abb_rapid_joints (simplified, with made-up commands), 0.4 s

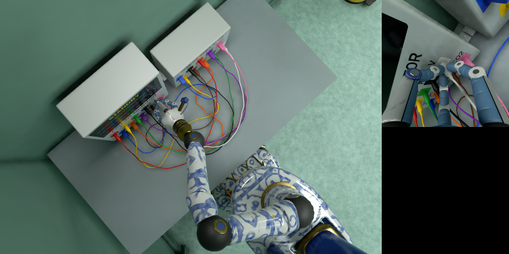R joints -59 57 -59 115 154 31 70, 675 104 120, 84 1 -55, -55 0 -84, 9, tips 0 -10 144, 14 4 145, -13 4 144. Torso joints 568. Base. Camera 454 126 1274, 6 -5 -100, -66 -75 0
MoveAbsJ [-59.2,56.8,-58.9,114.5,153.8,31.0,69.8], v10, fine, tool0;
g_MoveTo 9.2;
Set_thumb [0.0,-10.0,144.0];
Set_index [13.8,3.8,145.0];
Set_middle [-13.1,3.5,144.5];
Set_torso [568.0];
Set_base [0.0,0.0,0.0];

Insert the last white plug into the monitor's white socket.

MoveAbsJ [-62.0,60.6,-61.3,116.7,159.6,34.8,68.7], v40, fine, tool0;
g_MoveTo 12.6;
Set_thumb [0.0,-12.3,144.6];
Set_index [14.3,4.5,145.0];
Set_middle [-13.7,4.3,144.4];
Set_base [0.1,0.0,0.0];
